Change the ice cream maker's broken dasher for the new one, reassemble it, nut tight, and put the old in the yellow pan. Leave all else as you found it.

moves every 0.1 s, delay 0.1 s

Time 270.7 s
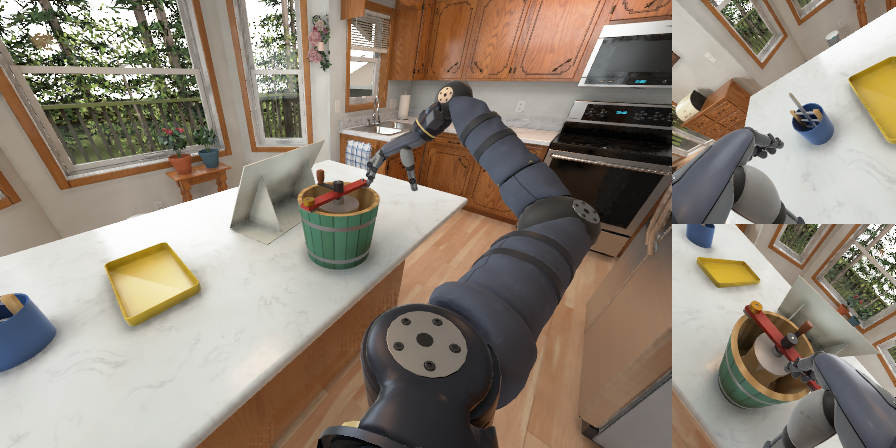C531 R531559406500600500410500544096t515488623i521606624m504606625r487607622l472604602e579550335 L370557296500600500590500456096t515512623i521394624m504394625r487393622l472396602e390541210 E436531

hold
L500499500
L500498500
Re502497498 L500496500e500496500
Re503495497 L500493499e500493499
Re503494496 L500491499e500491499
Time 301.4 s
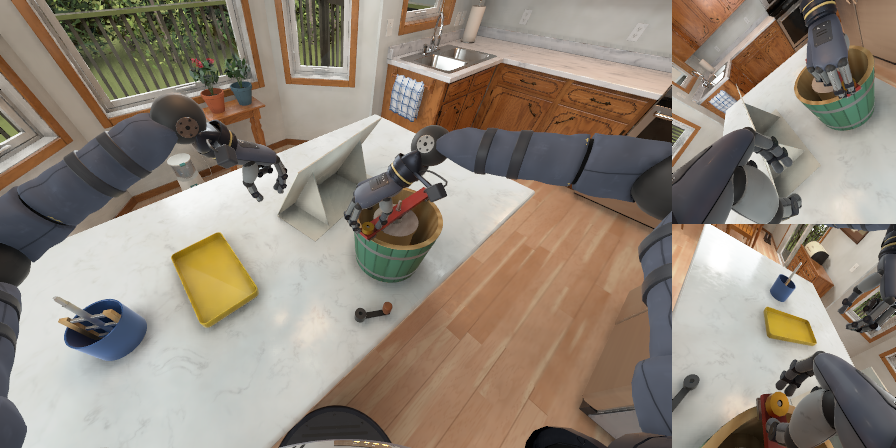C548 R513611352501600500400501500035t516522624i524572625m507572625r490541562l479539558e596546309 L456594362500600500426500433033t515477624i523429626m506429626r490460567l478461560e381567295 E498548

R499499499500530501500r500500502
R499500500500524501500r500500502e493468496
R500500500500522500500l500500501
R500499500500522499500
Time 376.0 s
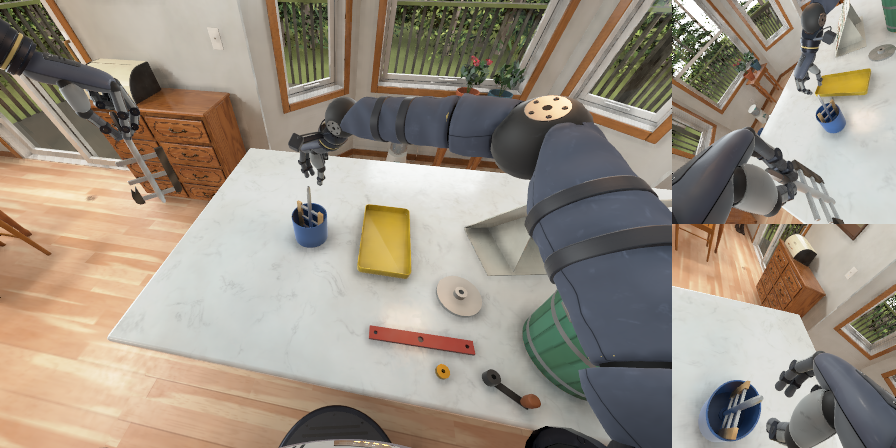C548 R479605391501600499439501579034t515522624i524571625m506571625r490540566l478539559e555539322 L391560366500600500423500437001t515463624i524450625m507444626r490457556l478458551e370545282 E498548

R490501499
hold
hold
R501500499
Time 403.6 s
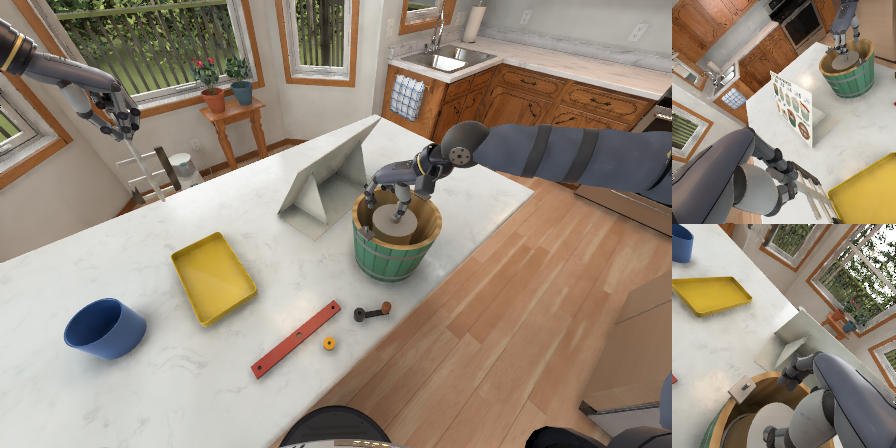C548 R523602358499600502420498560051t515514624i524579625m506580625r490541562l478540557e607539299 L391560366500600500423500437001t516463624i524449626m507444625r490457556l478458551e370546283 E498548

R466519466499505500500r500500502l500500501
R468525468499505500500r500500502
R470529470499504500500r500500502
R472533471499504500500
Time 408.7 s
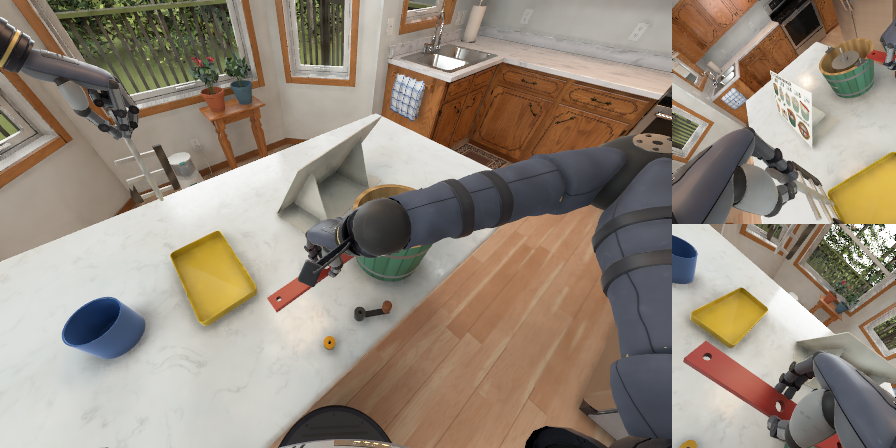C548 R489608323500600500436500577027t515525624i523567625m506567625r490543556l478542551e587546315 L391559366500600500423500437001t516463624i524449626m507444625r490457556l478458551e370545283 E498548

R539491535e536497477
R539493536e532497477
R538496536
R538497535
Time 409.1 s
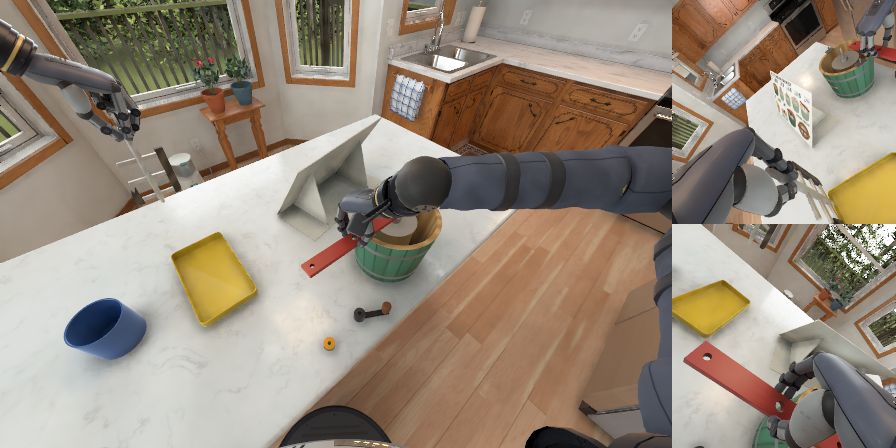C548 R506602339500600500436500577027t515525624i523567625m506567625r490543556l478542551e601545305 L391560366500600500423500437001t516463624i524449626m507444625r490457556l478458551e370546282 E498548

R538498535500501500500
R538499535
R535499532
R530499528e508500492
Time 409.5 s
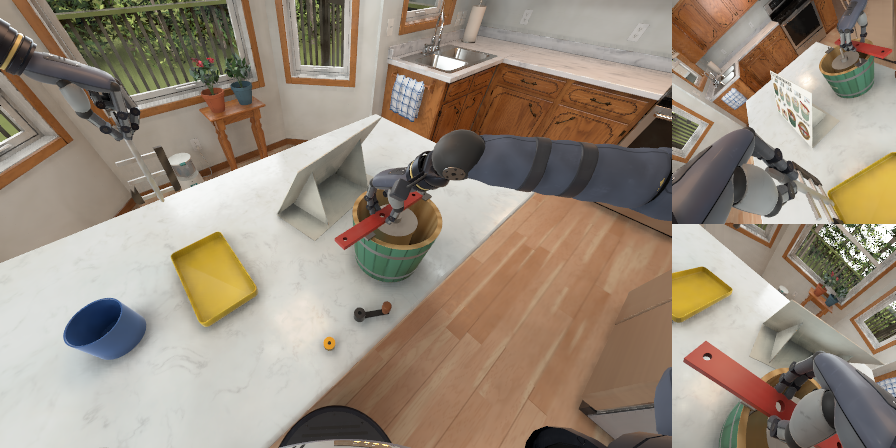C548 R520601352500600499437500577027t515525624i523567625m506567625r490543556l478542551e609546298 L391560366500600500423500437001t516462624i524449626m507444625r490457556l478458551e370546283 E498548

R522499520
R514499513
R507499506
R502498502501501500500
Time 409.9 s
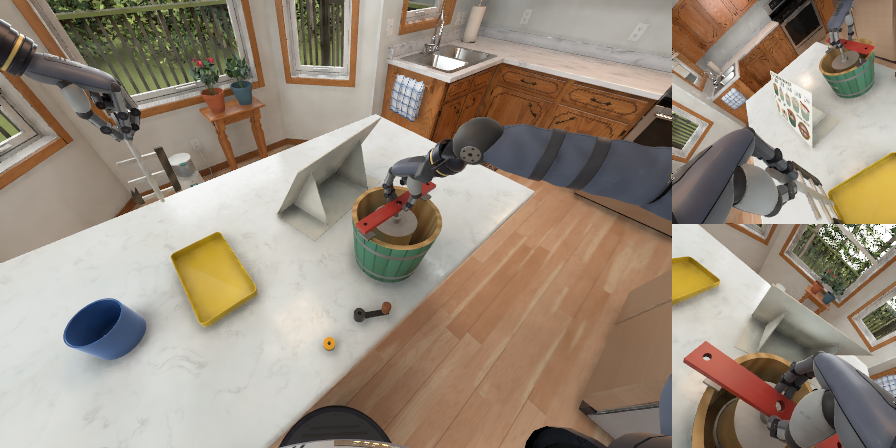C548 R532602363500600499437500577027t515525624i523567625m506567625r490543556l478542551e611547296 L391560366500600500423500437001t516462624i524449626m507444625r490457556l478458551e370546282 E498548

hold
R500499499
hold
hold
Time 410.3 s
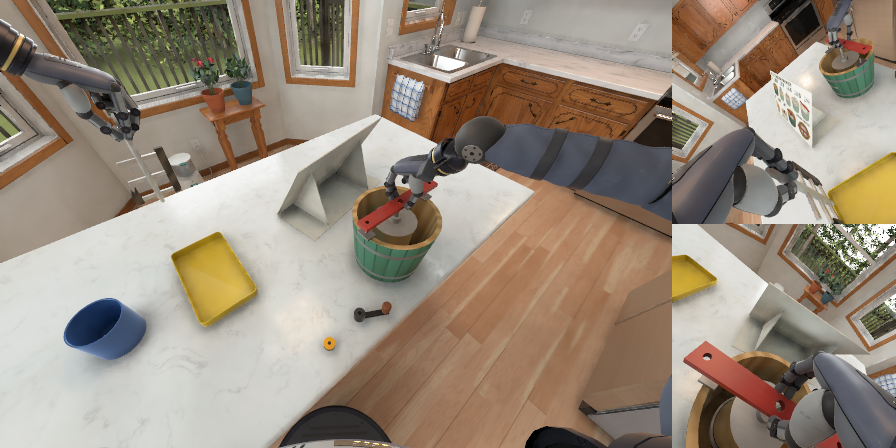C548 R533602364500600500437500578027t515525624i523567625m506567625r490543556l478542551e612547296 L391560366500600500423500437001t516462624i524449626m507444625r490457556l478458551e370546282 E498548

R501499503t500514497i500492498m500492497
R502499507500499500500
R502499510
R502498511
R502499507501500499500
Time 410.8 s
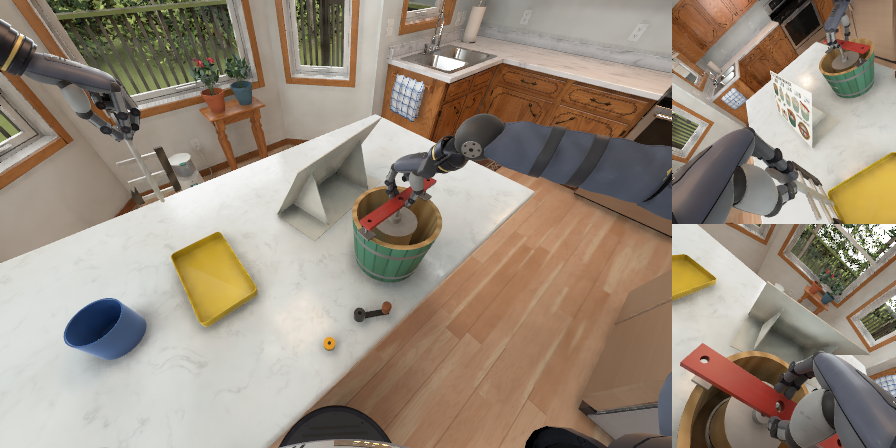C548 R534602366500600500437500577027t514525624i524567625m506567625r490543556l478542551e611547297 L391560366500600500423500437001t516462624i524449626m507444625r490457556l478458551e370546282 E498548

R501499502
hold
hold
Rt502515496
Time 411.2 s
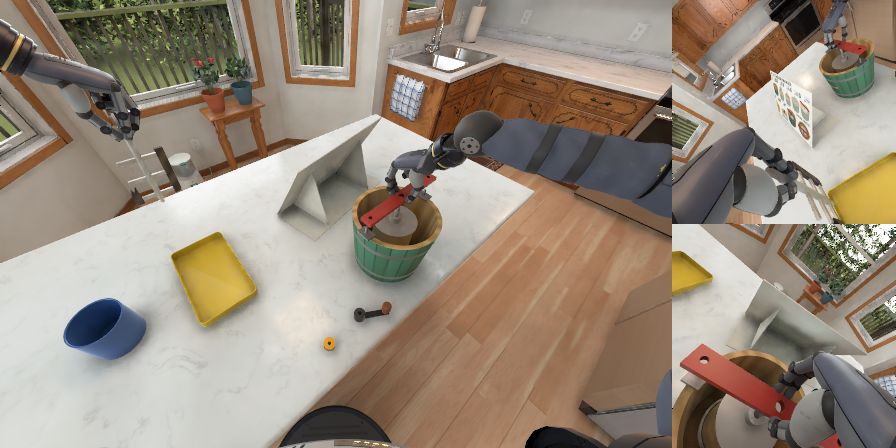C548 R534601369500600501437500577027t514525624i524566625m506567625r490543556l478542551e610547297 L391560366500600500423500437001t516463624i524449626m507444625r490457556l478458551e370546282 E498548

hold
R500502500499501500500
R499506500498503499500
R499509500498504499500
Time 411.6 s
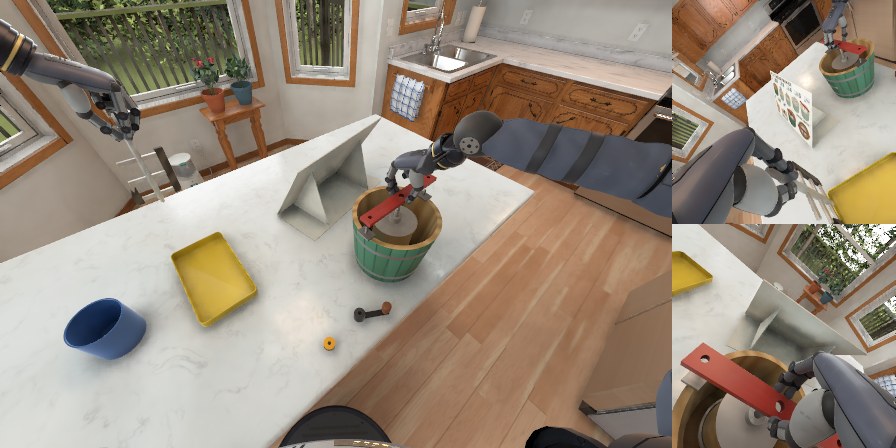C548 R534602369500600500437500578027t515525624i524567625m506567625r490543556l478542551e610547298 L391560366500600500423500437001t516463624i524449626m507444625r490457556l478458551e370546282 E498548

R500511500
R500512500
R500512500
R500510500
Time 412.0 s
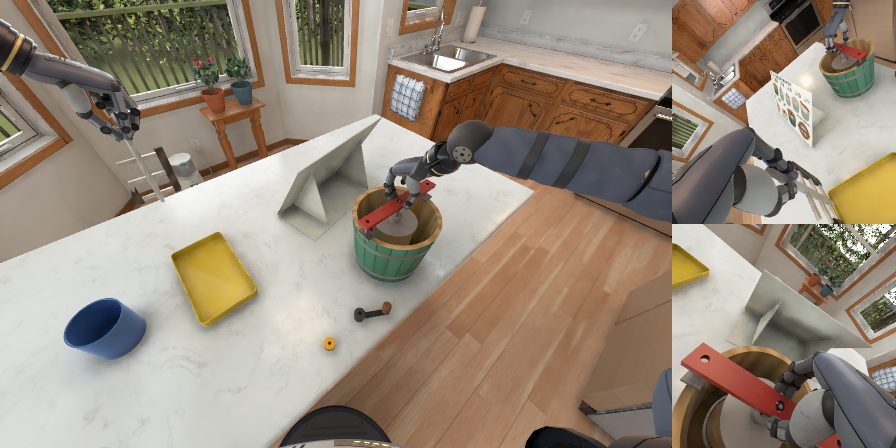C548 R534606369501600498440502580027t515525624i524567625m506567625r490543556l478542551e609549299 L391560366500600500423500437001t516462624i524449626m507444625r490457556l478458551e370546282 E498548

R500509499
R500505499
R500502499
Rt503515496
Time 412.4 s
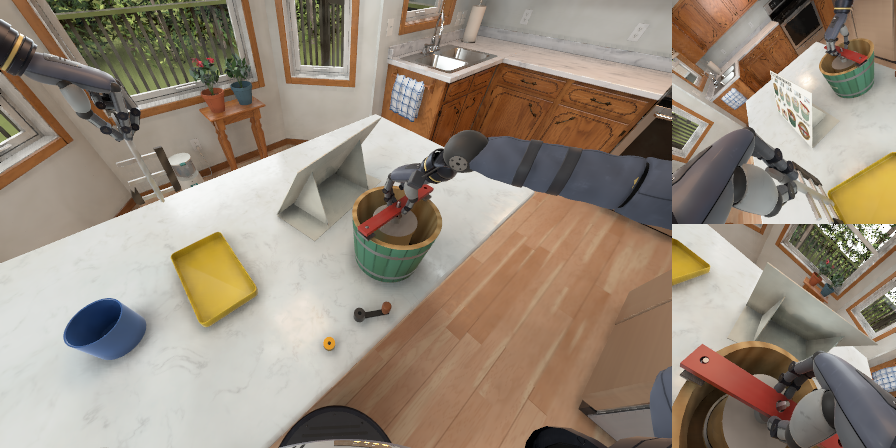C548 R534611369501600499440502580027t514525624i524566625m506567625r490543556l478542551e609550299 L391560366500600500423500437001t516462624i524449626m507444625r490457556l478458551e370546282 E498548

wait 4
R500499498
Re501496499
hold
hold
